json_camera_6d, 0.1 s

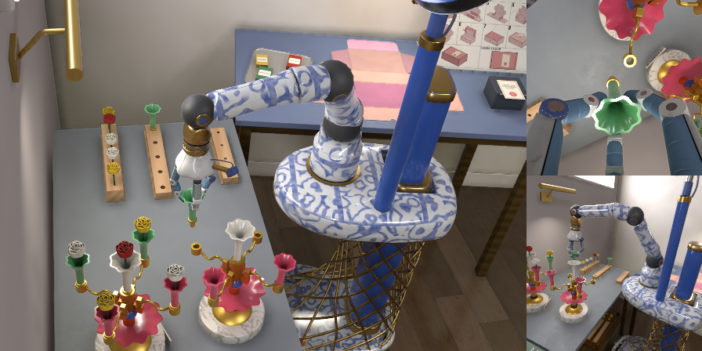R -166 56 1642, -11 77 63, -73 37 -57, 23, tips 0 -18 146, 18 10 147, -17 11 146. Base. Camera 1489, 10 -73 -68
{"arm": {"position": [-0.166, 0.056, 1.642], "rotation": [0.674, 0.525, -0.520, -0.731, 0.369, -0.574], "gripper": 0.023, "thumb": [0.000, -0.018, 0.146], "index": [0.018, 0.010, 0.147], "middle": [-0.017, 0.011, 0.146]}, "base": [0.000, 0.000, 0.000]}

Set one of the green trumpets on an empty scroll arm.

{"arm": {"position": [-0.158, 0.079, 1.621], "rotation": [0.674, 0.521, -0.523, -0.731, 0.367, -0.576], "gripper": 0.008, "thumb": [0.000, -0.016, 0.145], "index": [0.009, 0.007, 0.143], "middle": [-0.009, 0.008, 0.143]}, "base": [0.000, 0.000, 0.000]}
